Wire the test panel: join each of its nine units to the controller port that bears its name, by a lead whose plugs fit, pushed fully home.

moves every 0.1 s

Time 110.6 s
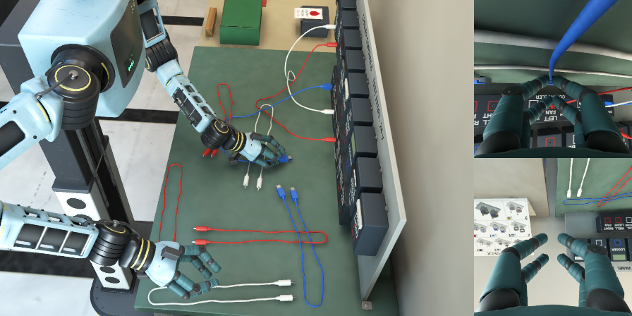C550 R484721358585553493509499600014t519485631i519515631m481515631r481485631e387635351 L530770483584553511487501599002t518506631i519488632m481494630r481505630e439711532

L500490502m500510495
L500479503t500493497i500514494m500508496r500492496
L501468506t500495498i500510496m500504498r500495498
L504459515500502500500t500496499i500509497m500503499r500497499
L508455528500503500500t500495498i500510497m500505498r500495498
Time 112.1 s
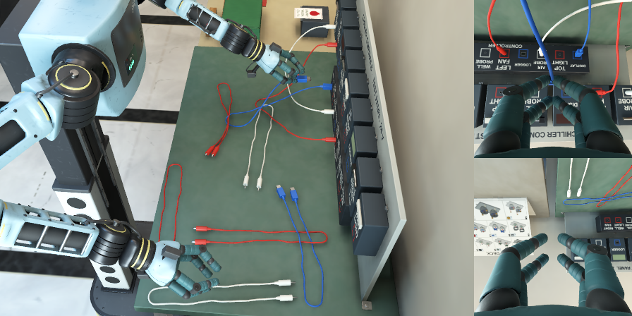C550 R484721358585553493509500600014t519485631i519515631m481515631r481485631e387636351 L545727530584554496505500600001t518506631i519489632m481493630r481505630e440686580

L535479536500504499500
L539490520t500495498r500496498
L536499508m500504498
L529503500i500510496m500505498r500495497
L519503498t500494497i500511495m500507497r500493497
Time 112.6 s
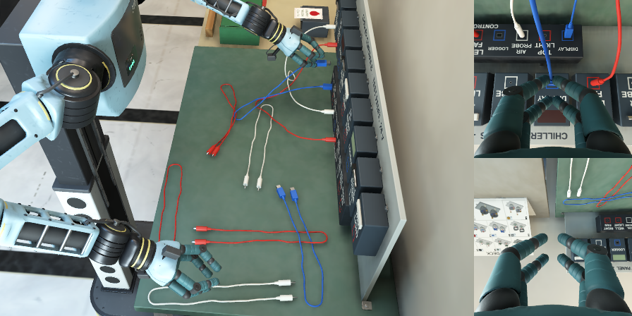C550 R484721358585553493509500600014t519485631i519515631m481515631r481485631e387635351 L560722539584553493509500600002t518507631i519488632m481493630r481506630e449681582

L510501499t500493497i500513495m500508497r500492497
Lt500494497i500511495m500506497r500494497
L500500500t500496498i500509497m500504498r500496498
hold
hold
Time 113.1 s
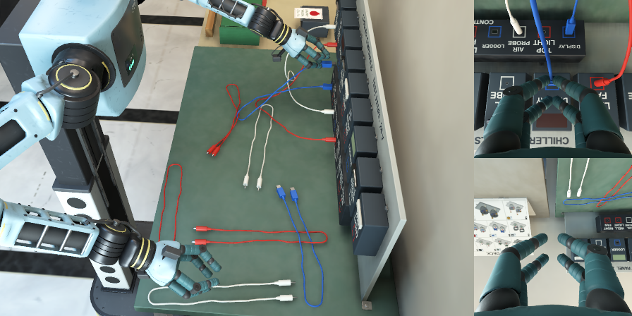C550 R484721358585553493509500600014t519485631i519515631m481515631r481485631e387635351 L563723539584553493509500600002t518507631i519489632m481493630r481506630e451682580

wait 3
L498499500
hold
L498499500
hold
hold
L501499499
L503499499
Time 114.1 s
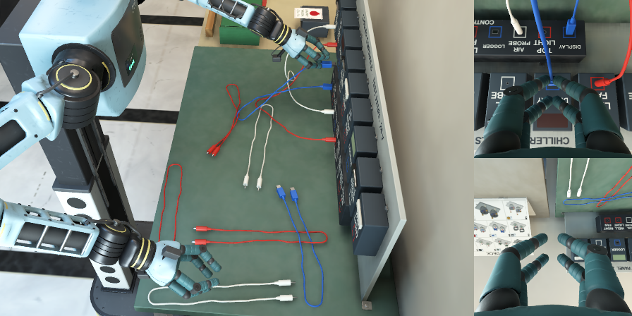C550 R484721358585553493509500600014t519485631i519515631m481515631r481485631e387635351 L563723538584553493509500600002t518507631i519489632m481493630r481506630e451682580

L504499499
hold
hold
hold
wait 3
L501500501
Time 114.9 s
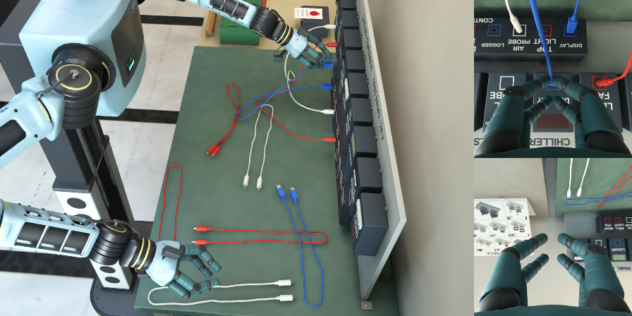C550 R484721358585553493509500600014t519485631i519515631m481515631r481485631e387635351 L564723538584553493509500600002t518507631i519489632m481493630r481506630e452683580

L502500501
L503500501
L503499501
L502499500
L501499500
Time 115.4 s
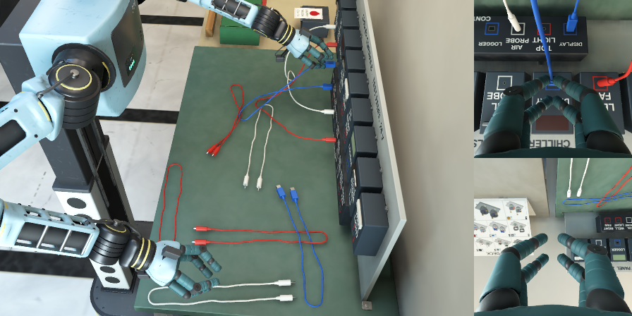C550 R484721358585553493509500600014t519485631i519515631m481515631r481485631e387635351 L566723538584553493509500600002t518507631i519489632m481493630r481506630e453683579

hold
hold
hold
L504500501499500500500
L508499501
L512499500t500494498m500505498r500495498
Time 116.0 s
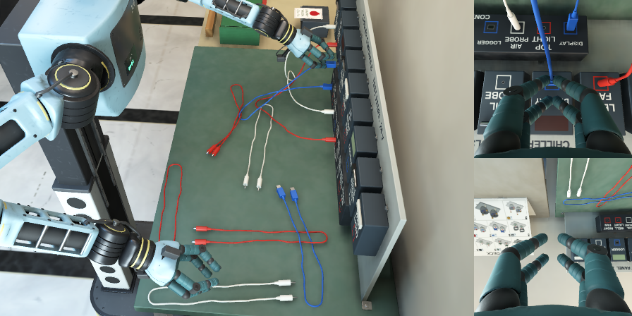C550 R484721358585553493509500600014t519485631i519515631m481515631r481485631e387635351 L567722538584553492509500600002t518507631i519489632m481493630r481506630e454683579

L514500499i500510496
L515501499m500506498r500494498
L517501500t500493498i500511496m500507497r500493497
hold
hold
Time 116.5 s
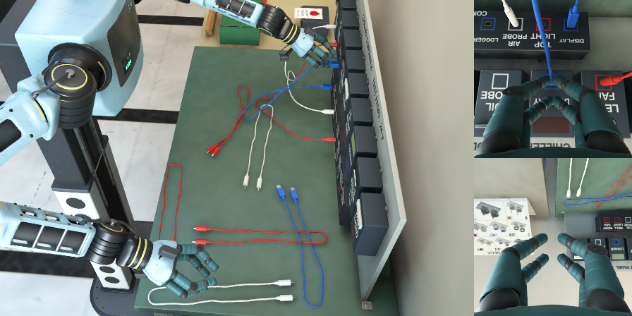C550 R483720358585552493509500600014t519485631i519515631m481515631r481485631e387635351 L569722538584554492509500600001t519506631i519489632m481493630r481506630e457684577

hold
hold
L507502500i500512495
L502501500t500493497i500513495m500508496r500492496
L498501500
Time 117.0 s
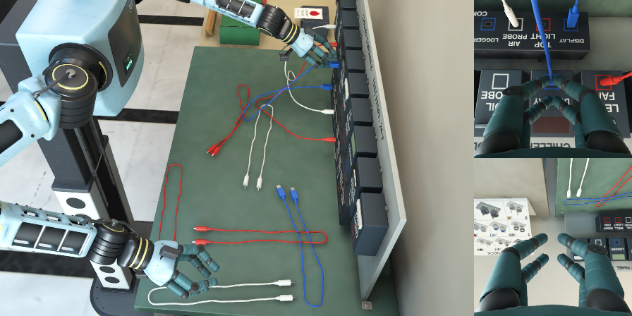C550 R483721358585553493509500600014t519485631i519515631m481515631r481485631e387636351 L569722538584554492509500600001t519507631i519489631m481494630r481505630e457683577

L496501500
L496501500
hold
hold
hold
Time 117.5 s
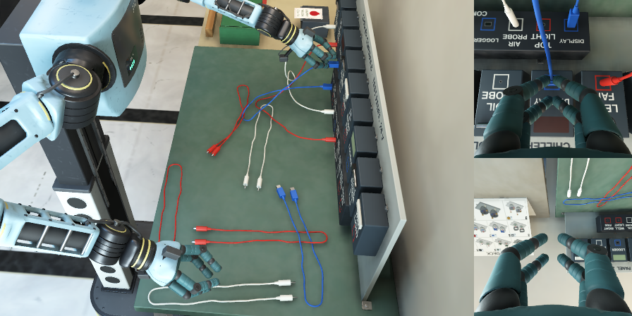C550 R484721358585553493509500600014t519485631i519515631m481515631r481485631e387635351 L568722538584553492509500600001t519507631i519489632m481494630r481505630e455683578

R501501503500495502500 L497500500t500494497i500511495m500506497r500494497
R504503506500490505500 L496500500t500500499i500504498m500500499r500501499
R508506511500484508500 L491496501t500508500i500497499m500492501r500509501
R511508514499479510500 L485490501t500510500i500494499m500490501r500511501
R513510518498474512500 L476482503t500509500i500493500
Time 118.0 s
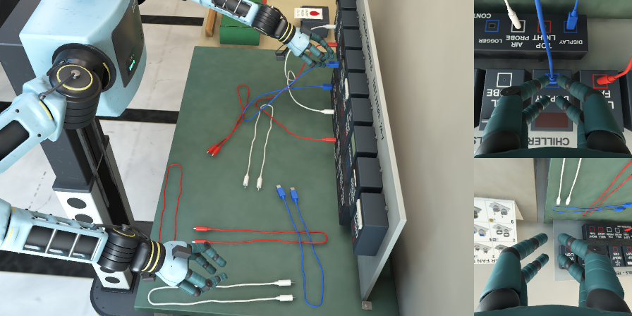C550 R487723362579561509488500599014t519485631i519515631m481515631r481485631e390635350 L565721538584553492509500600012t519514631i519486631m481487631r481513631e453682580

R515511520497471513500 L468477505500499499500i500495500
R516513522496469513500 L455480510500497495500t500501500i500498500
R517513523495468512500 L446486516500494489500
R517514524495467509500 L440495520500492483500
R517515526497467505500 L437502525500490479500
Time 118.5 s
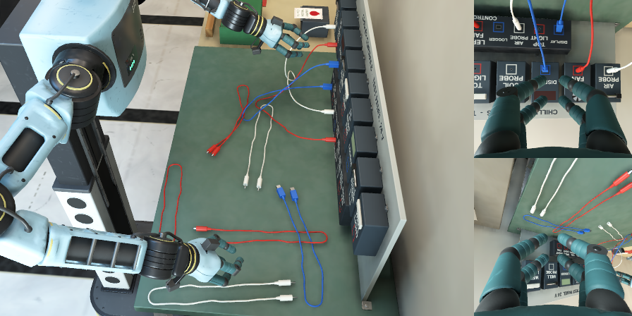C550 R495730373555575538443500582014t519485631i519515631m481515631r481485631e403640343 L545714544591541498502500600018t519517631i519483631m481483631r481517631e437673588

R517517528501466500500 L436508531500488481500
R518518529505467495500 L436510536501487485500
R519519529509468492500 L438511537502486494500
R521520530512470491500 L442511535501487501500
R526523534514471492500 L449510531500488505500
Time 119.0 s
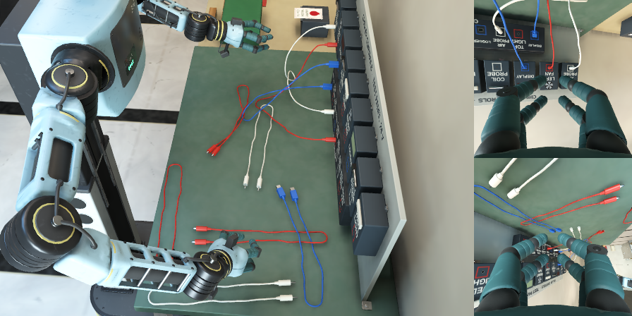C550 R503738386534565568411499546014t519485631i519515631m481515631r481485631e426649341 L519718559594530515484501599018t519517631i519483631m481483631r481517631e402677577

R530525538513474493500 L458509527499490507500e461482482
R530524539510478495500 L468507521499492507500e470488482
R526522536507484497500 L476505516499494506500e477494482
R520517529504489498500 L485503510499496503500e486498487
R514513522502492499500
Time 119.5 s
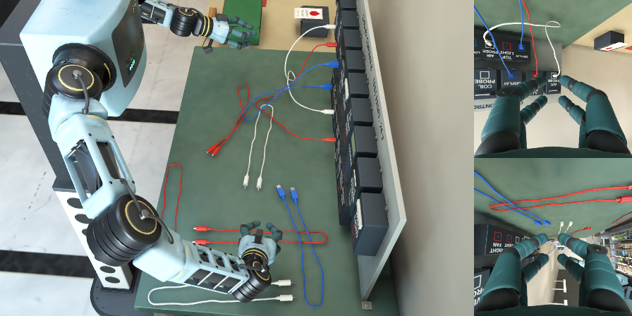C550 R514748401515553583402500518014t519485631i519515631m481515631r481485631e452662350 L507721566590538523475500597018t519517631i519483631m481483631r481517631e389672570

R508507513 L496500502
hold
hold
hold
hold
hold
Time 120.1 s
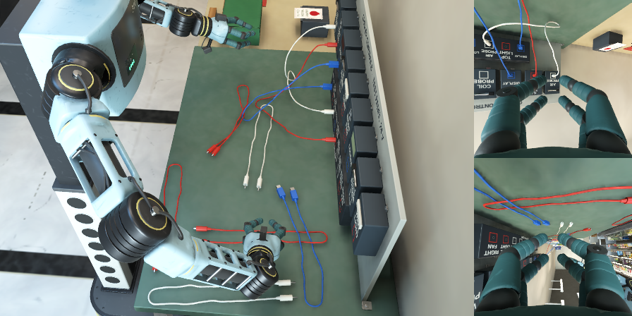C550 R516749404513553584401500516014t519485631i519515631m481515631r481485631e456664353 L507721567590538524474500597018t519517631i519483631m481483631r481517631e388672569

hold
R499500499
hold
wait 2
B500500501
B502500510
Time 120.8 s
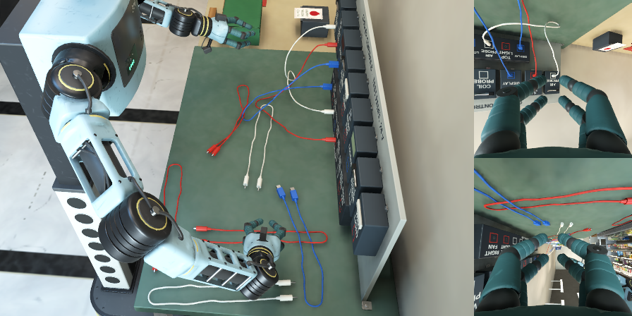C550 R516749404513553584401500516014t519485631i519515631m481515631r481485631e456664353 L507721567589538524474500597018t519517631i519483631m481483631r481517631e388672569

B506499526
B509498543
B512498556
B514499563
B514499564
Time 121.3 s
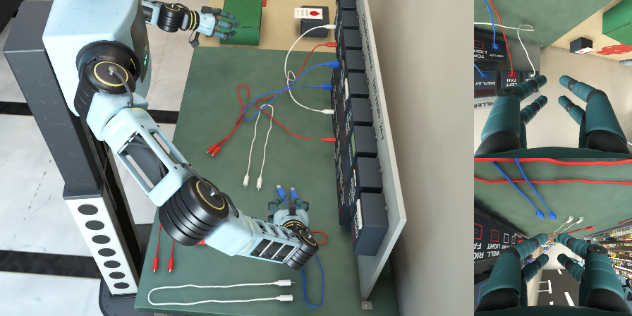C550 R532749423497553585400500497014t519485631i519515631m481515631r481485631e480664361 L493721582583538540456500590018t519517631i519483631m481483631r481517631e377672563

B512498558
B510498547
B507499531
R498499498 B503500513
hold
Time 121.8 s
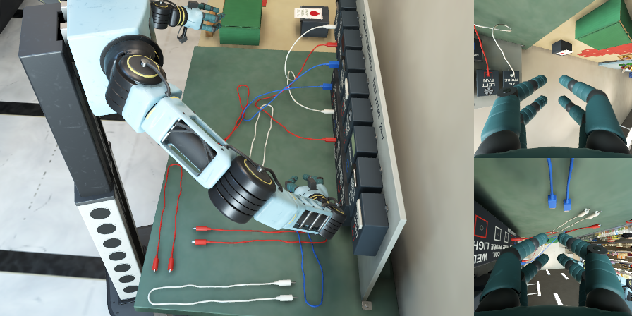C550 R541749438487553584401500484014t519485631i519515631m481515631r481485631e500664372 L482721591578538550446500584018t519517631i519483631m481483631r481517631e368672556

hold
R499503506500499500500 B500500501
R500508512
R500512515
R499512512
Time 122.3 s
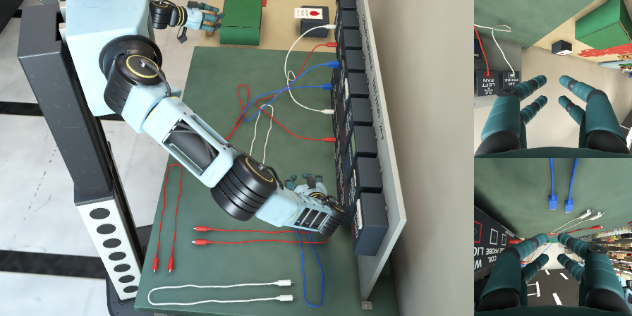C550 R541752442486553584401500483014t519485631i519515631m481515631r481485631e501666374 L482721591578538550445500584018t519517631i519483631m481483631r481517631e368672556

R497509507
hold
hold
R499500500
hold
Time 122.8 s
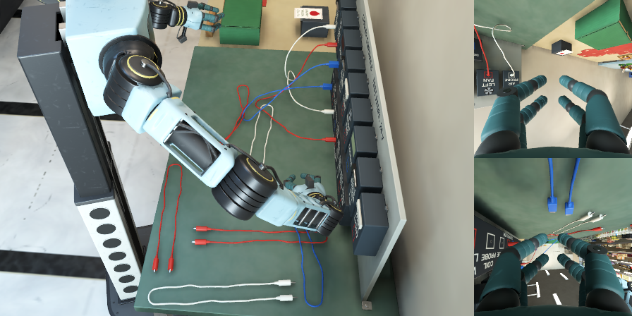C550 R540754443486553584401500484014t519485631i519515631m481515631r481485631e502668376 L482721591578538550445500584018t519517631i519483631m481483631r481517631e368672556

hold
hold
hold
R498508500
R499517501
R499526502501499499500
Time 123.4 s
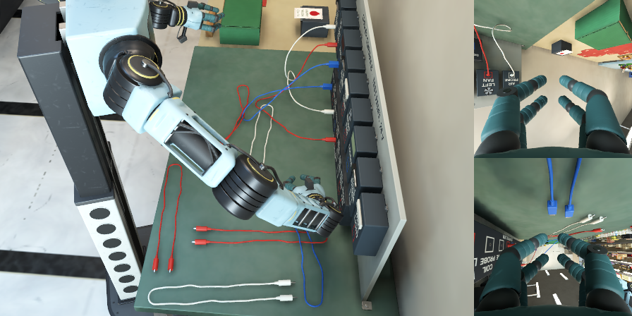C550 R540757443486553584401500483014t519485631i519515631m481515631r481485631e502670378 L482721591578538550445500584018t519517631i519483631m481483631r481517631e368672556

R499530503
R499529503
R499525502
R498519501
R498514501
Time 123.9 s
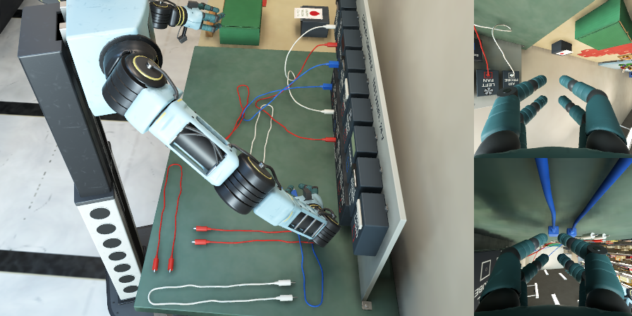C550 R540768444485552584402500482014t519485631i519515631m481515631r481485631e501680387 L482721591578538550445500584018t519517631i519483631m481483631r481517631e368672556

R499508501
R499505500
hold
hold
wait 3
Rt500505500i500496500m500496500r500504500
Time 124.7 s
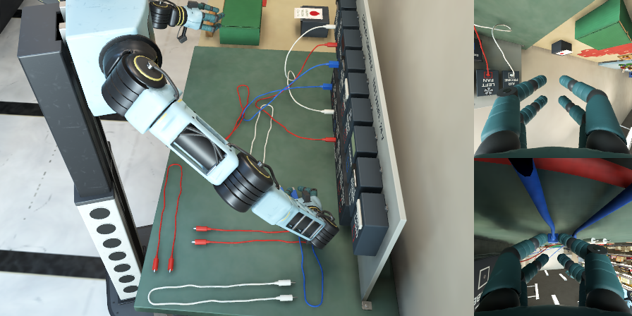C550 R540771444486552584402501483014t519485631i519515631m481515631r481485631e501682389 L482721591578538550445500584018t519517631i519483631m481483631r481517631e368672556

R500501500
R500502500t500505500m500496500r500504500
Rt500505500i500495500m500496500r500504500
R499501500t500505500m500496500r500504500
Rt500505500i500495500m500496500r500504500
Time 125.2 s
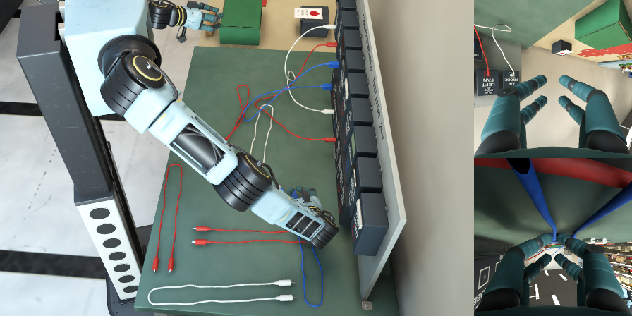C550 R540771444485552584402500483004t518491631i519512631m481510631r481490631e501682390 L481721591578537550445501584018t519517631i519483631m481483631r481517631e368672556

Rt500501500i500499500m500496500r500504500
Rt500502499i500498499
Rt500504498i500493497m500496498r500504498
Rt500508497i500487495m500491496r500509496
Rt500509496i500485494m500489494r500511494
R500501500
R500500500
hold
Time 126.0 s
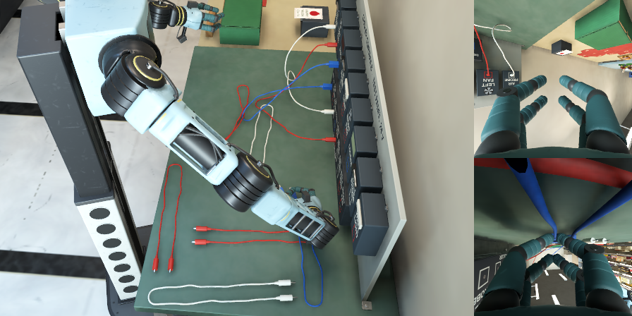C550 R540771444485552584402500483001t518494631i519512631m481506630r481494630e501682389 L482721591578538550445500584018t519517631i519483631m481483631r481517631e368672556

Re495503496
R500495500
R500488500
R500476502500501500500t500507497i500488495m500492496r500508496
R499464507500502500500t500505498i500491497m500496498r500504498
